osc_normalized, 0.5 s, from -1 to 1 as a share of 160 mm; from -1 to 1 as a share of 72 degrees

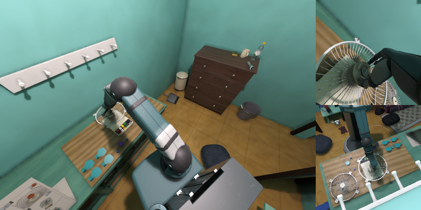R 677 188 935, 3 -5 -100, 94 35 1, 38, tips 15 11 125, 15 84 126, 6 45 63. Base. Camera 5 132 1666, 54 -35 -77, -54 -84 0

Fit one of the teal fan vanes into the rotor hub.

[-0.003, 0.003, 0.076, 0.000, 0.000, 0.000, 0.16, 0.000, 0.017, 0.000, 0.000, -0.022, 0.000, 0.000, -0.007, 0.051, 0.000, 0.000, 0.000]
